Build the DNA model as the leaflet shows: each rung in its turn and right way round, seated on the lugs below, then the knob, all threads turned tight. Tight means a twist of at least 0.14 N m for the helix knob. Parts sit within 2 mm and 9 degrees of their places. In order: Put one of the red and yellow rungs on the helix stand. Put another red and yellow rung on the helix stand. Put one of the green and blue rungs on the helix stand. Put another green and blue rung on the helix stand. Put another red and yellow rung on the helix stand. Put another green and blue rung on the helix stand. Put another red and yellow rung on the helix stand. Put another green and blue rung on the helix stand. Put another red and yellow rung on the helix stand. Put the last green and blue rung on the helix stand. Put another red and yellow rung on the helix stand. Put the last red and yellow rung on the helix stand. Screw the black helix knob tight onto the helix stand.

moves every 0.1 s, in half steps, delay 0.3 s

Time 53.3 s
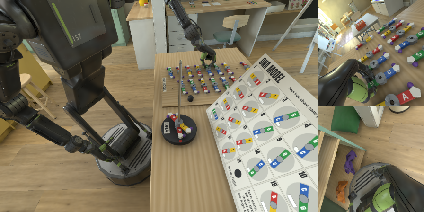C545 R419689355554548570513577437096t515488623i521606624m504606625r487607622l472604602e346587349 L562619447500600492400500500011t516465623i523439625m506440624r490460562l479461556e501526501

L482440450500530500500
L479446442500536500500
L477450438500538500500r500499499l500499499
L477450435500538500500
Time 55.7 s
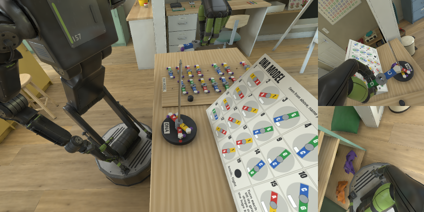C545 R419689354554548570513577437096t515488623i521606624m504606625r487607622l472604602e346587349 L531548370491600499482499598011t515466623i523439625m506440624r490458556l478458551e521504468

L467486416500530500500
L468494419500528500500
L469500423500526500500t500483494i499509497r500499499
L473504437498522499500
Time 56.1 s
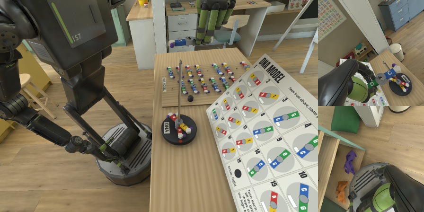C545 R419689354554548570513577437096t515488623i521606624m504606625r487607622l472604602e346587349 L523540349491600501510500599011t515466623i523439625m506440624r490458556l478458551e524500443

L480506453498516499500
L489504477
hold
hold
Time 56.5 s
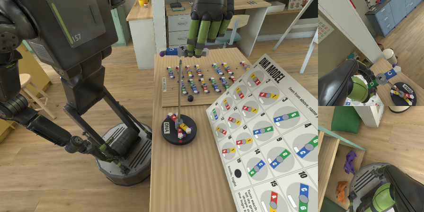C545 R419689354554548570513577437096t515488623i521606624m504606625r487607622l472604602e346587349 L517540334492600503527500596011t514465623i523440625m506440625r490457556l478458551e523502430

hold
hold
L500498506
L499500510499500502500
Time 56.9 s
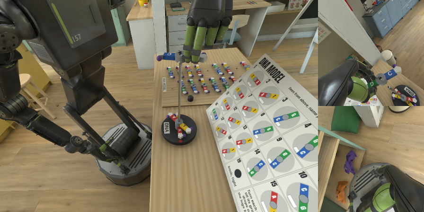C545 R419689354554547570513577437096t515488623i521606624m504606625r487607622l472604602e346587349 L516541331492600503530500595011t514465623i523440625m506440625r490457556l478458551e523503426

L499500513497498503500
L501500514
L501502514
L501502511499498502500
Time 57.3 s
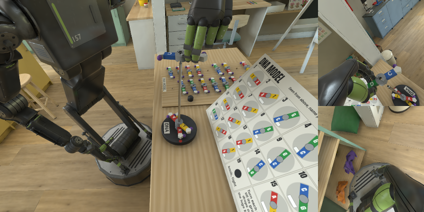C545 R419689354554547570513577437096t515488623i521606624m504606625r487607622l472604602e346587349 L516541332491600502530500596011t514465623i523440625m506440625r490457556l478458551e523503427

L499502510
L501502511499498502500e501496514
L501504511
L499504510
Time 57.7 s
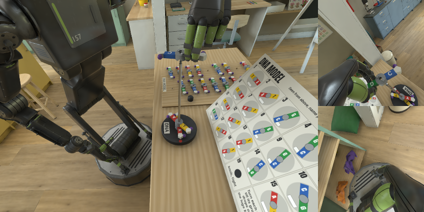C545 R419689354554548570513577437096t515488623i521606624m504606625r487607622l472604602e346587349 L516541334490600501528502596011t514465623i523440625m506440625r490457556l478458551e524504430

L499508507
L500508503t502483494
L499508502
L499508502
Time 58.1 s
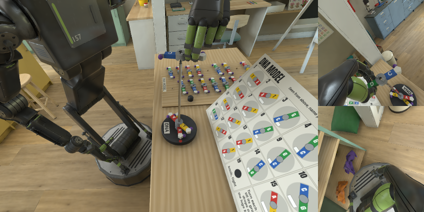C545 R419689354554548570513577437096t515488623i521606624m504606625r487607622l472604602e346587349 L517543336489599500527503596011t514465623i523440625m506440625r490457556l478458551e524504433

L502506501
L502504501
L500502500
L502502501
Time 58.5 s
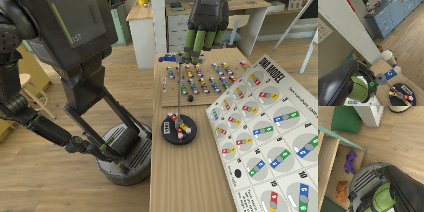C545 R419689354554548570513577437096t515488623i521606624m504606625r487607622l472604602e346587349 L517545336489599501527502596011t514465623i523440625m506440625r490457556l478458551e524505433

L500502500
L499502502
L496502502
L494502500
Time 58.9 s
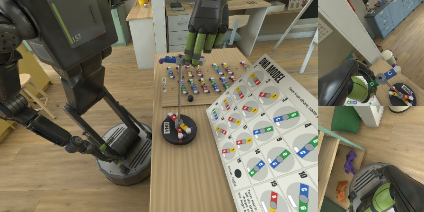C545 R419689354554548570513577437096t515488623i521606624m504606625r487607622l472604602e346587349 L517546336489599500527503596011t515465623i523440625m506440625r490457556l478458551e525506433

L496502499
L498502499
L502500501
L503500508
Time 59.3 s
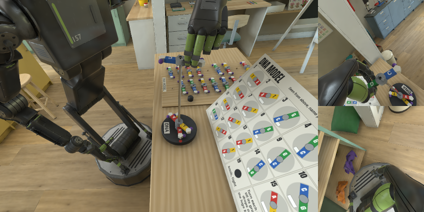C545 R419689354554548570513577437096t515488623i521606624m504606625r487607622l472604602e346587349 L517547336489599500527503596011t514465623i523440625m506440625r490457556l478458551e525506433

L502500510
L502502507
L499502502
L498502496
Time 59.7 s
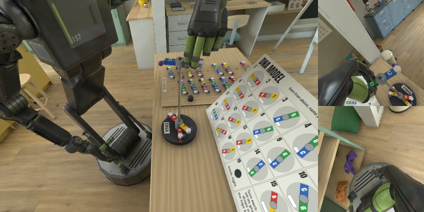C545 R419689354554547570513577437096t515488623i521606624m504606625r487607622l472604602e346587349 L517547336489599500527502596011t515465623i523440625m506440625r490457556l478458551e525507433

L497502495
L498504499
hold
L500502503
